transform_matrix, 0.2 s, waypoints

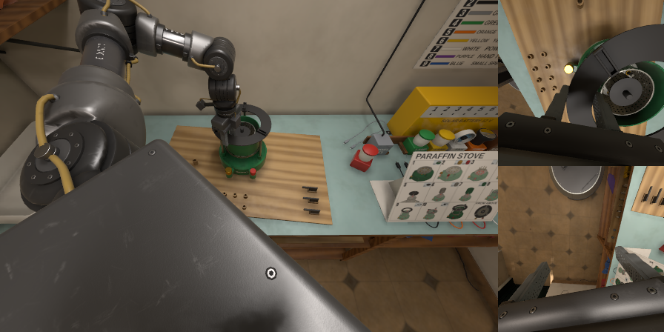R 375 -274 444, 0 0 -100, 48 88 0, 110. L 411 445 236, -1 -1 -100, 96 26 -1, 40. Base. Head 43 56. Camera 102 50 777, 41 39 -83, 69 -73 0
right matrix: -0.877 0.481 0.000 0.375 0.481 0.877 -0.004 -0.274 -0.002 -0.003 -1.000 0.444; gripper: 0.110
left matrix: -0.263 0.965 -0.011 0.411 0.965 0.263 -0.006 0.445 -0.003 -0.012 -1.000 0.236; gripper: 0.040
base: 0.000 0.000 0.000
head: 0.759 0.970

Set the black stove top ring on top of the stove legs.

right matrix: -0.877 0.481 0.001 0.375 0.481 0.877 -0.004 -0.274 -0.002 -0.003 -1.000 0.444
left matrix: -0.263 0.965 0.007 0.411 0.965 0.263 0.000 0.445 -0.002 0.007 -1.000 0.231; gripper: 0.031
